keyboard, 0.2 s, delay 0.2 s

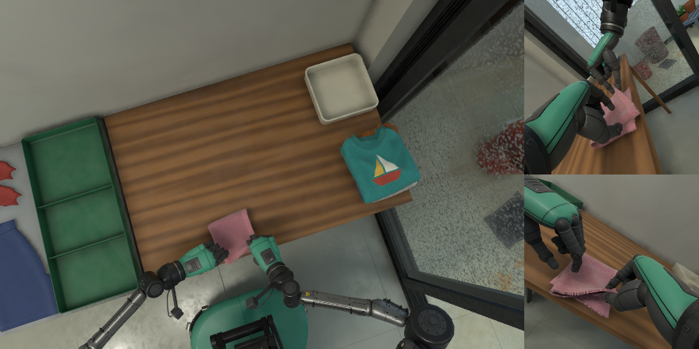R -34 1110 -33, -31 93 19, -38 -31 88, 0, tips 15 36 125, 16 54 126, 6 45 65, -10 42 58, -22 41 52. L -128 1112 -64, 37 89 25, -84 44 -33, 15, tips 15 -26 124, 15 -68 125, 7 -44 74, -10 -41 66, -21 -39 60. Base. Camera 1164, 0 99 17, 100 0 0

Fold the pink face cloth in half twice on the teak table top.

L> a3 r6 s1
